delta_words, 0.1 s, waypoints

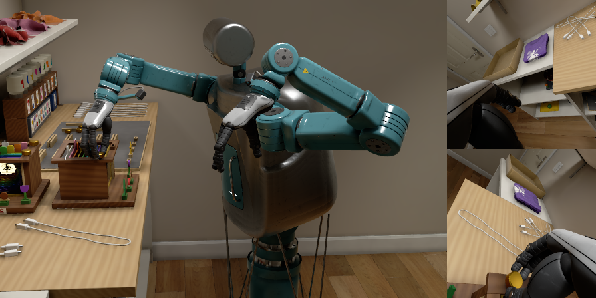R -330 484 1529, 0 100 0, -48 0 -88, 20, tips 15 29 124, 24 64 125, 7 63 125. L 33 392 1200, 0 100 0, 73 0 69, 96, tips 15 12 123, 21 -106 124, 4 -106 125. Base. Camera 638, 0 30 96, 100 -1 0

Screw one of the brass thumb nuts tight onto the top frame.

R right 1 up 1 cw 25 close 18t503525492i498490496m499491495 L right 2 down 1 cw 1 B500500500
